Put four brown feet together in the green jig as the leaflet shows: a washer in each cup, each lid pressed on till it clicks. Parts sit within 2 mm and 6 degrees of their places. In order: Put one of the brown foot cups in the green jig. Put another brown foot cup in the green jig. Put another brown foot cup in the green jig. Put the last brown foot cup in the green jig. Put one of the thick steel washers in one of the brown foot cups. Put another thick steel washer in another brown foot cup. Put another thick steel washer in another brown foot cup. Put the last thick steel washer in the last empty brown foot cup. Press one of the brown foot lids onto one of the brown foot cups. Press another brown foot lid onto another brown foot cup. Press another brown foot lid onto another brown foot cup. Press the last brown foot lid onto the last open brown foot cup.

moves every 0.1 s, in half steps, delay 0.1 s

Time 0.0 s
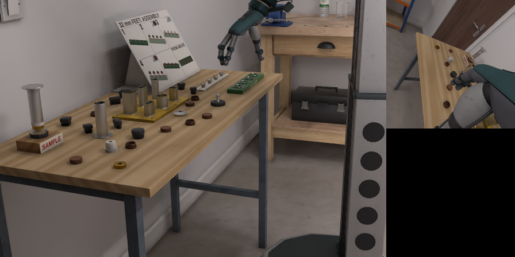C518 R533574630500600500408500461096t515488623i521606624m504606625e519444628

hold
Rm500498500
Ri498500500m500481499
Ri496500500m500456485
Ri495500500m501445462
Rm502459456
Ri498500500m502483469
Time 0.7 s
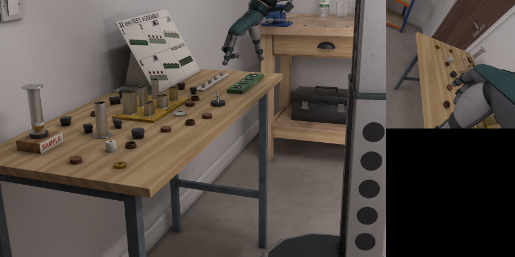C518 R533574630500600500408500461076t515488623i517605624m505553599e519444628

Rm501496487
Rm500499494
Rt500501500i499499500m500500496
R494506501500502500500t500511501i499489501m500500497
R482514504500504500500t500514501
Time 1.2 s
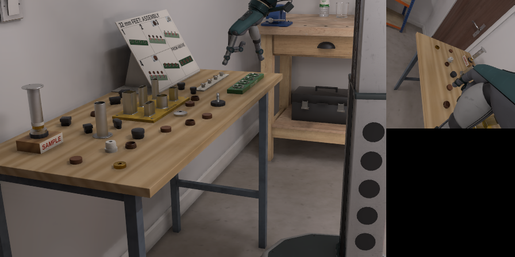C518 R533575630500600500408500461070t515489623i515604624m506544575e519444628

R468526508500508500500t500513499i500486496
R457536513500510500500t500511493i500487489
R443546515500512500500t500513485i501486483
R433554517500512500500t500511485i501490487
R429558519500512500500t500504491i501497493
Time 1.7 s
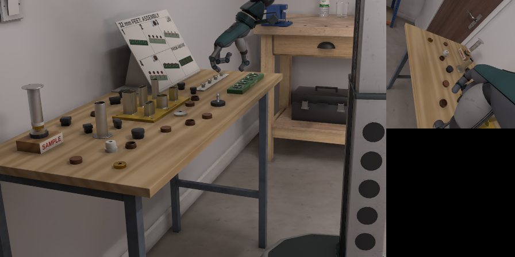C518 R521584633500600500405500470034t516512614i515579611m506544575e515449634

R428560520500512500500t500501497i500501500
R428560520501510502500t501506498i501496499m500500498
R428560520501510502500t500502499i500499500m500500499
R434558519500508500500t500506499i501493498m500500498
R446552516500506500500t500499499i500501500m500500501
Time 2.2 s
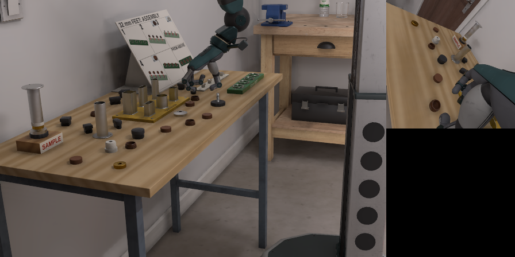C518 R501601637500600500402500480026t516518607i516575607m506544573e511461643

R461542511501504502500t500499499
R475532509501504502500
R487520506
R496508502
hold
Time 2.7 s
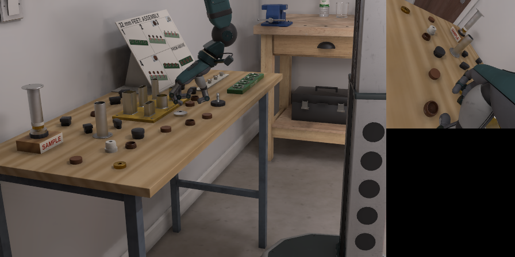C518 R494611639500600500401500483027t516517607i516576607m506544574e511470646

R500500500500500500500
hold
hold
R500506500
R498518496
R498530495500498500500
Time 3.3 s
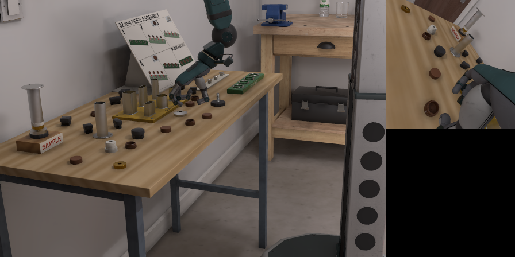C518 R493613639500600500401500483027t516517607i516576607m506544574e511472646

R497538493
R496538495
R499538498
R500532500
R500524500
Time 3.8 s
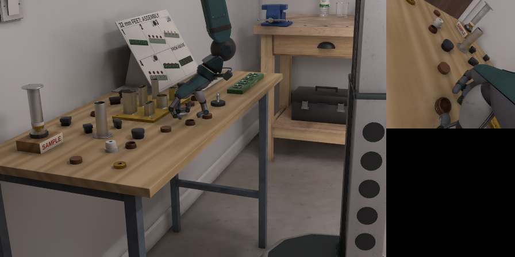C518 R493622638500600500402500482027t516517607i516576607m506544574e512481645

R500514500
hold
R500500500
Rt501507500i501493500
Rt501512500i501488500
Ri501488500
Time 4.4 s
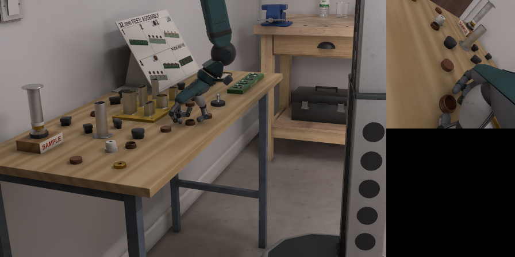C518 R493625638500600500402500482022t516521607i517572608m506544574e512484646

Rt501507500i500495500
Rt500497500i500499500
Rt500496499i501497498m500500498
Rm500500497
Rt500501499i501495499m500500497
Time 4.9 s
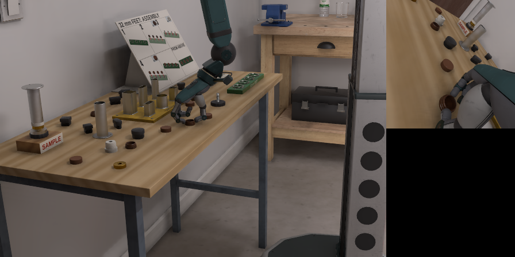C518 R493625638500600500402500482016t517523607i518565607m506544573e512484646

Rm500500497
Rt500503499i500496499m500500497
Rt500504499i500495499m500500497
R500498500i501494498m500500497
R500484500t500505498i501493497m500500497
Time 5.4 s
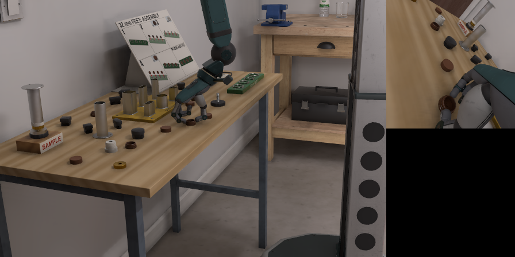C518 R493624638500600500402500482015t517524607i518565608m506544569e512484646

R502468504m500500497
R507448515500502500500
R514440531500508500500m500501497
R526448556500516500500
R536466580500522500500
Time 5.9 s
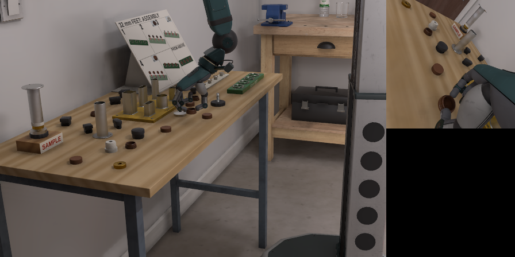C518 R494614641500600500401500485015t518525607i517565608m506544565e510474648

R544482592500526500500
R544492597500528500500
R545498598500530500500
R547502599502532499500
R545502600502532499500
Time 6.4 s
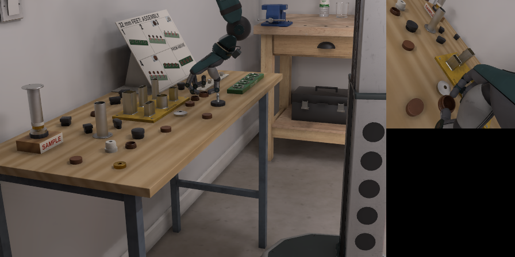C518 R505609665500600500400500510015t518525607i517565608m506545563e510472668

R545500598502534499500
R545500598500536500500
R546500596500536500500
R546500596502534499500
R546500598502534499500t498503497i502492496
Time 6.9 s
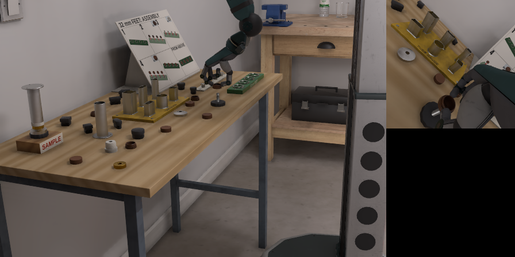C518 R517609690500600499409500541015t518525607i517565608m506545563e517474695

R546500598502536499500
R547500599502536499500
R547502599502534499500
R546504596502532499500
R542508588502528499500
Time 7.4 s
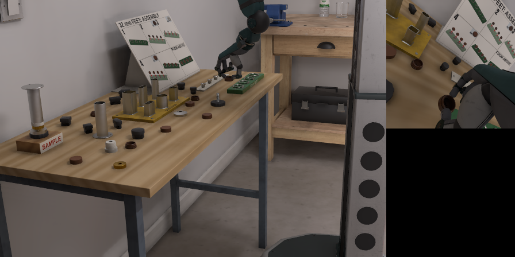C518 R529609716500600500427500569015t517525607i518565608m506545563e532473719

R536514576502524499500
R528520551500516500500
R518520529500508500500
R508512514
hold
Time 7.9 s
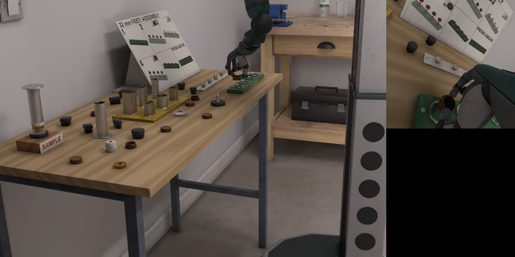C518 R537613733500600500441500581015t517525607i518565608m506545563e544475729

R503500501500500500500
hold
hold
R500502500
R501514497
R505526496
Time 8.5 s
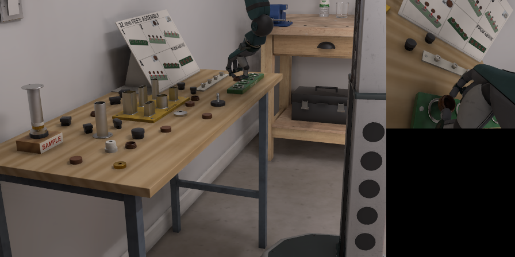C518 R538614733500600500442500581015t517525607i518565608m506545563e545476729

R503528497
R501522497t499502499i501493497
R500512500t499501500i500498499
R500504500t500499500i500501500
Rt500496500i500504500
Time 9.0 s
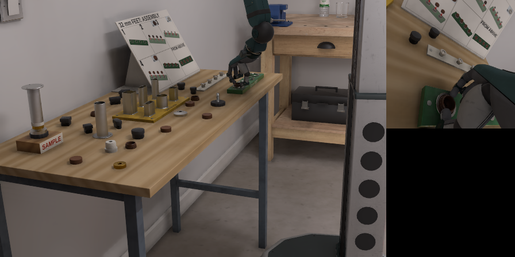C518 R538620733500600500442500581015t517525607i518565608m506545563e545482729

Rt500494500i500506500
Rt500496499i499508499m500499505
Rm500498507
Rm500498508
Ri499500500m500500506
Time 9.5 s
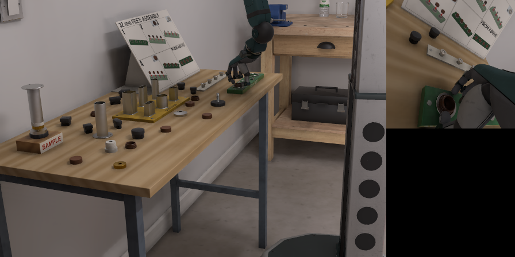C518 R538620732500600500442500581024t517520606i517574608m506543569e545482729

Rm500501504
hold
hold
R500484500t499499500i500502500m500500501
R497468499
R482458489500494500500i500501500
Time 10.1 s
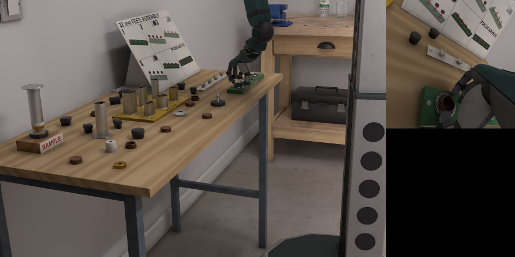C518 R538619733500600500442500581024t517520606i516574608m506544574e545480729

R463456477500488500500
R440468464495486504500
R421482452493488508500
R414492447490494511500
R413498445487498515500
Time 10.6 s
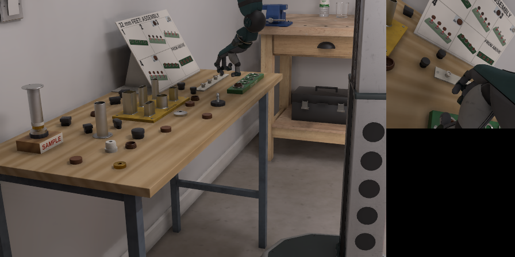C518 R526609725497600497434500575025t516519606i516575608m506544574e535471722

R413504445487498515500
R414510447489496514500
R423520451492494510500
R438530460495490504500
R460534474499492503500
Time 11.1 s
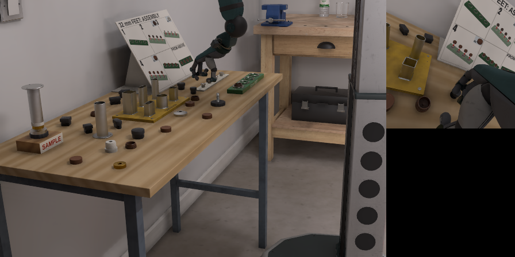C518 R503612711486598487432500573025t516519606i516575608m506544574e523473706

R481532487499496503500
R493518494
hold
hold
hold
R502510499
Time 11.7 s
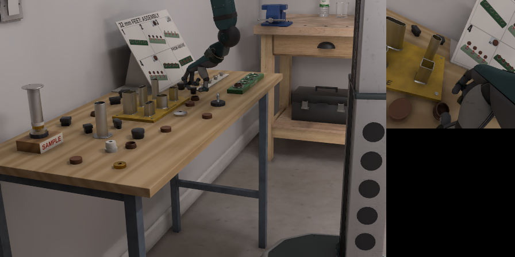C518 R497618707485598485429500570025t516519606i516575608m506544574e521479702

R501520497
R501524497
R502524499
R503522501
R501516502
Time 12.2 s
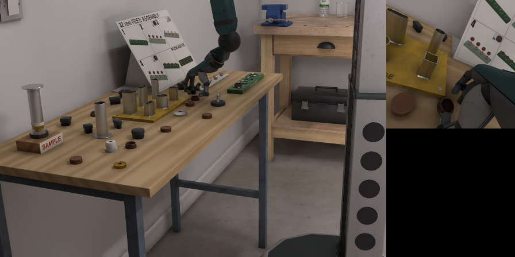C518 R497623707485598485429500570025t516519606i516575608m506544574e521484701

R500508500
R500502500
hold
Rt501511500i501488500
hold
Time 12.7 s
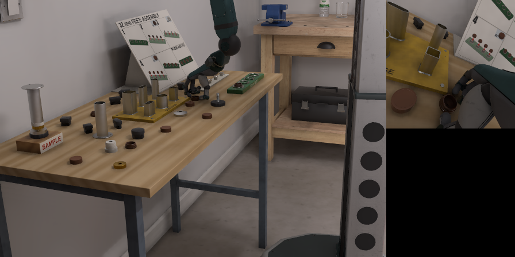C518 R498625707485598485429500570022t516521606i517572608m506544574e522486701

Rt501509500i501493500
Rt501500500i500500499
Rt500496499i501497498m500500499
Rt500498498i501495497m500500497
Rt499499499
